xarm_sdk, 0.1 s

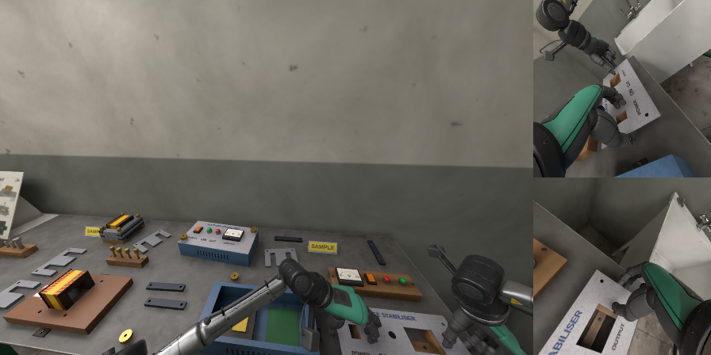R 401 -388 38, -4 25 -97, -1 -97 -25, 33, tips 15 24 124, 24 72 126, 7 73 126, -10 41 66, -21 39 60. L 398 -158 36, 4 -22 -97, 0 97 -22, 59, tips 15 -8 124, 24 -82 126, 7 -82 125, -10 -40 66, -21 -39 59. Base. Camera 126 11 542, 92 11 -38, 12 -99 -1
right.set_servo_cartesian([401.5, -387.5, 37.7, -165.7, 2.3, -0.1])
right.set_gripper_position(296)
right.move_thumb(15.1, 23.9, 124.3)
right.move_index(23.9, 72.2, 125.6)
right.move_middle(6.6, 72.6, 125.9)
right.move_ring(-9.7, 40.5, 66.1)
right.move_little(-21.2, 39.4, 59.8)
left.set_servo_cartesian([398.1, -158.3, 36.3, -167.1, 2.3, -179.4])
left.set_gripper_position(523)
left.move_thumb(15.2, -8.2, 124.3)
left.move_index(23.7, -82.4, 125.5)
left.move_middle(6.6, -82.1, 125.1)
left.move_ring(-9.8, -39.7, 66.4)
left.move_little(-21.4, -39.1, 59.4)
base.move(0.0, 0.0, 0.0)

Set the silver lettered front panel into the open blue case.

right.set_servo_cartesian([401.4, -385.6, 38.5, -165.6, 2.3, 0.1])
right.set_gripper_position(280)
right.move_thumb(15.2, 23.3, 124.4)
right.move_index(23.7, 69.8, 125.5)
right.move_middle(6.6, 69.1, 124.4)
right.move_ring(-9.7, 40.8, 66.1)
right.move_little(-20.9, 39.7, 59.1)
left.set_servo_cartesian([397.9, -158.7, 37.5, -167.2, 2.3, -179.5])
left.set_gripper_position(366)
left.move_thumb(15.7, -22.2, 123.3)
left.move_index(23.2, -76.4, 124.5)
left.move_middle(6.5, -76.0, 124.1)
left.move_ring(-9.8, -39.7, 63.4)
left.move_little(-20.9, -39.1, 56.4)
base.move(0.2, 0.1, 0.0)
